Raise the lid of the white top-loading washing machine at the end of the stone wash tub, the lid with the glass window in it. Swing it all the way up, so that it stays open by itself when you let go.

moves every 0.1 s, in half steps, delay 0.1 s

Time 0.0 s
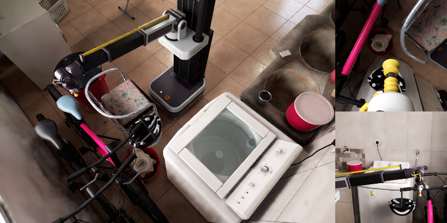C564 R350781421497600497499503600040e369737440

hold
R516500498498502500500
R540500496494504503500
R570500492490506503500
R592500492488508503500
R604500490486510504500
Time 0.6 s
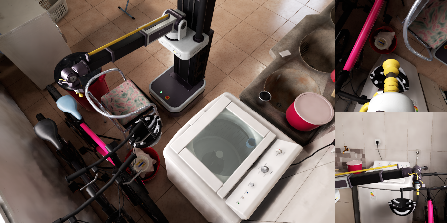C564 R360781420496600493502508600040e377738441

R609500488484510502500
R609500488484508500500
R608502490486508500500
R608502490488506499500
R610502490488506497500
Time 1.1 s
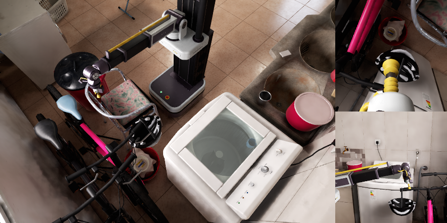C564 R388781417493598480510520597040e404739446

R608502490487506495500
R608504490489506495500
R608504490489506495500
R608504490489504495500
R608504492491504495500
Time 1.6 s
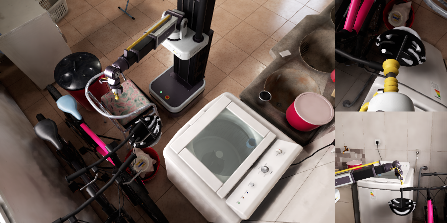C564 R417782415495595471516530594040e429741449

R608504492491504493500
R610506494493502493500
R608506494493502493500
R608508494493502493500
R608508494495502491500
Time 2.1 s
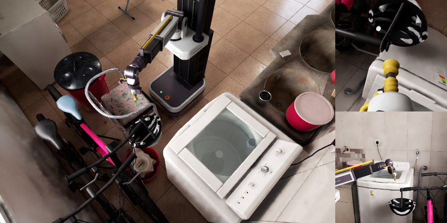C564 R446783413499593464520535591040e453744452

R608510496495502491500
R606510496495500491500
R606512498497500490500
R606512498499500490500
R608514498499500490500
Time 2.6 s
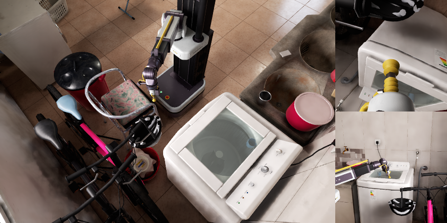C564 R474786412506592461524537590040e475747454

R609516500499500490500
R607520500499500492500
R607522500501500492500
R605524500501500490500
R603530502501500490500
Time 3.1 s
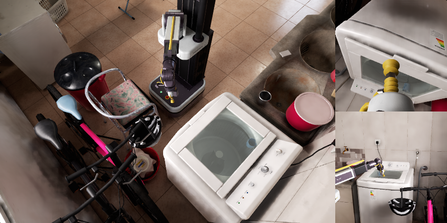C564 R503791411513591461527535590040e496751455

R595536503501500492500
R587538504503500494500
R563536503503500494500
R540532501
R520526502
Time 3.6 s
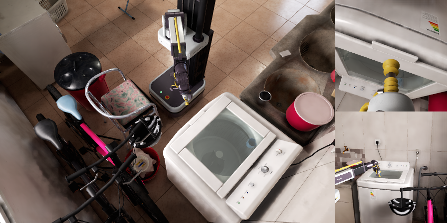C564 R524800412519591462530531590040e513759455

R510514501
hold
hold
hold
R511520489
R524542477500502498500
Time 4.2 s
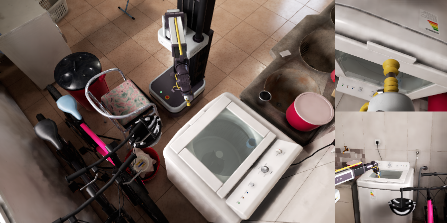C564 R526803412519591462530531590040e515762455

R531562470
R529572471
R524574477
R516566484
R511552491
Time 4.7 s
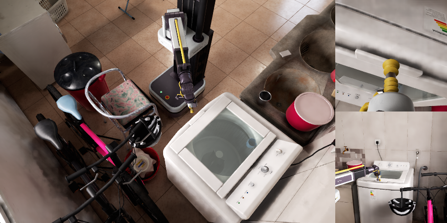C564 R533819406519591462531531590040e521775449

R507538493
R509522491
R511510489
R513500487
R513496487
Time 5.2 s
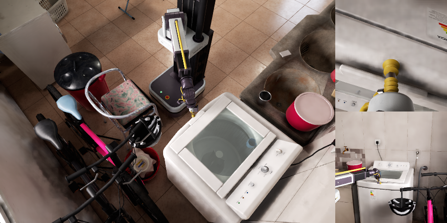C564 R536828403519591462531531590040e523783446

R509492491
R504488496496500498500
R500480500489502493500
R500474500483504490500
R500462500476504485500
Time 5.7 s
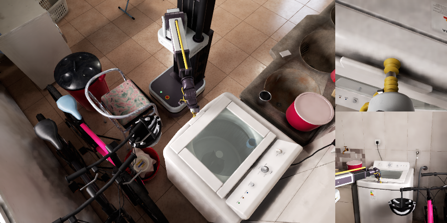C564 R537825401521589459532533589040e524781446

R500450500470504481500
R502440498468504481500
R506430495470506481500
R509420491471506479500
R515412486471504479500
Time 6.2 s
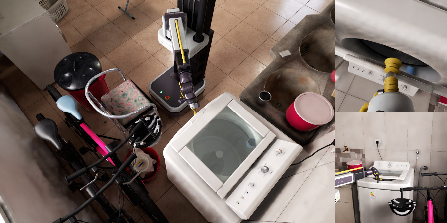C564 R538813400531572438542548577040e520778455

R520404480473502479500
R523398475478500480500
R527394471480498482500
R532392466484498484500
R536394464488498485500
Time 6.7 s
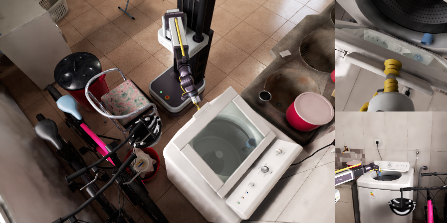C564 R543788395541550424552555565040e520766457

R540396459490496487500
R543400455493494491500
R547404450495494492500
R550408446495496492500
R554410444495496492500
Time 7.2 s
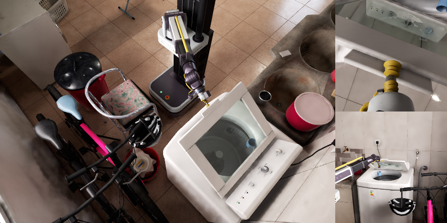C564 R552762385548540422556555562040e525748447

R558416439497494494500
R559420435497494494500
R561424433497494494500
R565430430498494496500
R568436426500494496500
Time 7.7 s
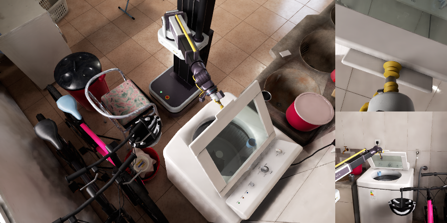C564 R566739371554534423556554563040e536731431

R572440423500494496500
R572446421500494496500
R572452421498494496500
R573458419498494496500
R575462417500494496500
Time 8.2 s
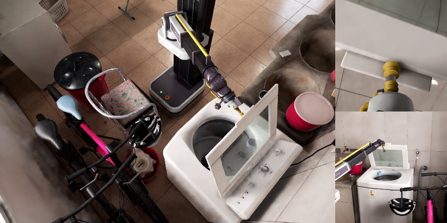C564 R584724352559530425555553565040e549718411

R577470417500494498500
R575476417500494498500
R577482415500494496500
R579488415500494496500
R579496413500494498500
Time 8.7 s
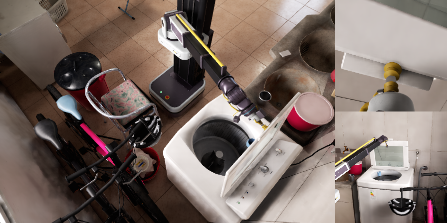C564 R603715332564527428554552567040e565710389

R579504413500496498500
R572512421500498498500
R561516433
R547514448498500498500
R534510464
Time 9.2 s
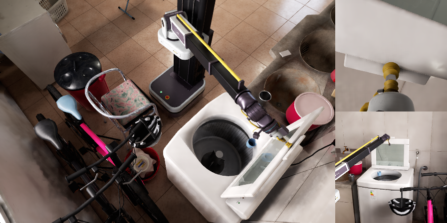C564 R621715312566525429553551568040e581710369

R522506479
R513504487
R507504493
hold
R502502498
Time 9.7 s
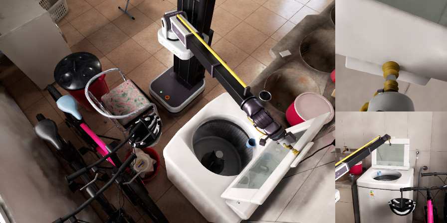C564 R626716307566524429553551567040e586711364

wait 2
R488502519
R474500541
R459496569
R447492584
R442494593
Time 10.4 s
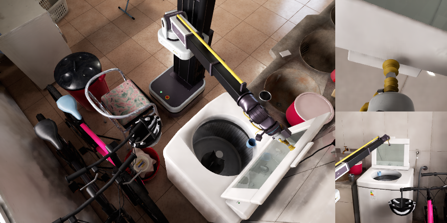C564 R621716315566524429553551567040e581711371

R442494593
R447494584
R457496567
R476498537
R493498513
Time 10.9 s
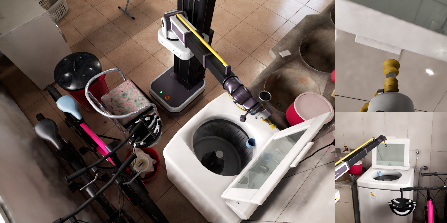C564 R608715337566524429553551567040e568711393

hold
hold
hold
hold
hold
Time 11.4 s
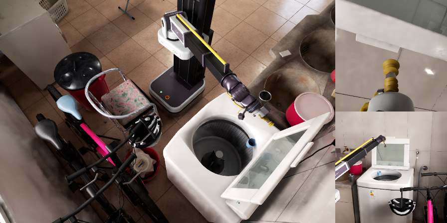C564 R607714338566524429553551567040e567711395

hold
hold
R498500500
hold
hold
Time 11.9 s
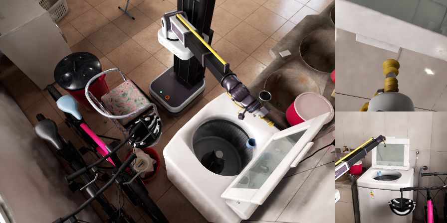C564 R607714338566524429553551567040e567711395

done
